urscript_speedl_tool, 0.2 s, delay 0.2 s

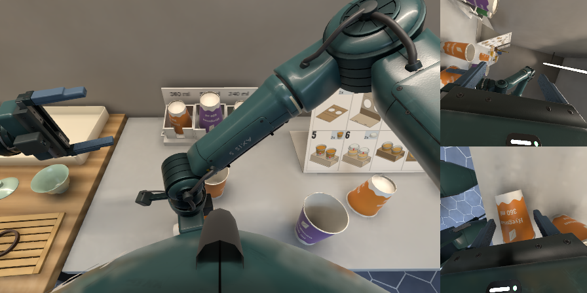R -60 491 181, 0 100 -2, -20 2 98, 81. L -240 261 297, 95 0 30, 0 -100 0, 110. Base. Head 0 49. Camera 553, 0 75 66, 100 0 0

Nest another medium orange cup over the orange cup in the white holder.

speedl(in_tool([0.001, -0.002, 0.051, 0.00, -0.01, 0.00]), a=5) # right
rq_move(79) # right
speedl(in_tool([0.000, 0.000, 0.000, 0.00, 0.00, 0.00]), a=5) # left
rq_move(0) # left
set_base([0.000, 0.000, 0.00])
set_head([0.00, 0.00])
